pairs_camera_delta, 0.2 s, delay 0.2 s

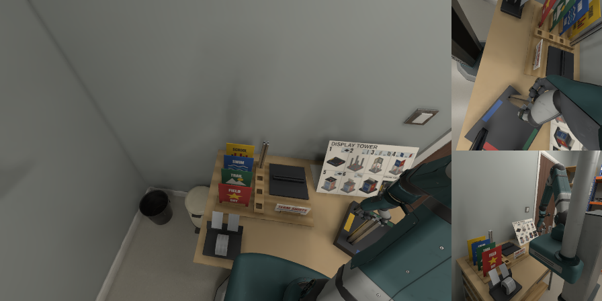R 554 263 670, 45 82 36, -60 -1 80, 17, tips 16 38 123, 22 69 94, 5 72 99. Base. Head 18 50. Camera 937, 0 -64 -77

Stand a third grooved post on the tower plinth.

position x=+0 y=+6 z=+8 rotation rx=+0.1 ry=+0.0 rz=-0.2 grip=-15 thumb thumb_x=+0 thumb_y=+9 thumb_z=-4 index index_x=+0 index_y=-2 index_z=+0 middle middle_x=+0 middle_y=-2 middle_z=+0 | base forward=+0 left=+0 turn_left=+0.0
